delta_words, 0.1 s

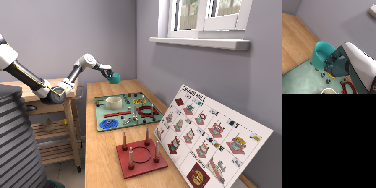R -238 298 1110, 25 94 23, 70 -34 63, 0, tips 14 38 125, 23 49 125, 6 55 125, -10 41 57, -21 41 51. Base. Camera 490, 0 36 93, 100 -1 0

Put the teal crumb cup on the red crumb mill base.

R right 0 tipaway 0t505521492i499496498m499493497r500501499l500500499 B499500464
